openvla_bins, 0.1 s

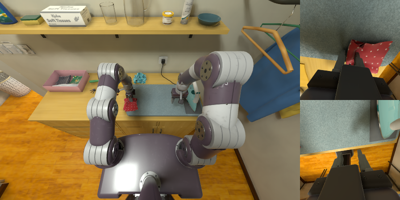R 188 8 717, 0 54 84, 100 -2 1, 46. L -167 -10 901, 1 57 82, 0 82 -57, 30. Base. Head 0 57. Camera 1679, 0 -54 -84

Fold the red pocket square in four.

128 128 128 128 128 128 125 128 129 127 127 127 127 65 128 128 128 128 128
